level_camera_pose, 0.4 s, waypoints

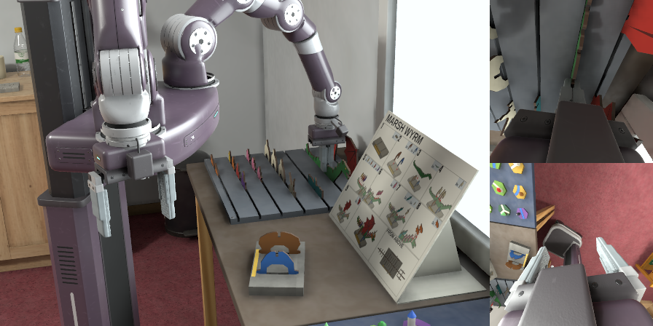R -181 431 932, 0 100 0, -85 0 -53, 94. L 205 697 1810, 0 100 0, 98 0 20, 5. Base. Camera 719, -1 35 94, 100 4 0
R455608483500600500415500447094 L551674703500600500598500520005 B500500500

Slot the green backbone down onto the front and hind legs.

L551673703500600500598500520000
